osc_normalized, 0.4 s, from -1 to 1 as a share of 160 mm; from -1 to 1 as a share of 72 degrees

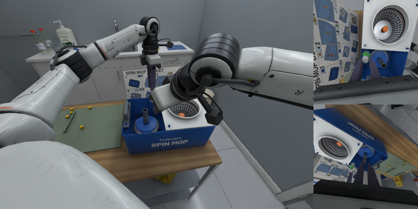R 392 211 292, 23 53 -82, -92 40 0, 12. L 548 357 256, 0 -1 -100, -59 -81 0, 24. Base. Head 34 40. Camera 140 48 567, 63 43 -65, 56 -83 0

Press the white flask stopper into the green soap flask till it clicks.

[0.000, 0.000, 0.000, 0.000, 0.000, 0.000, 0.81, -0.007, -0.006, -0.046, 0.000, 0.000, 0.000, 0.80, 0.000, 0.000, 0.000, 0.000, 0.000]
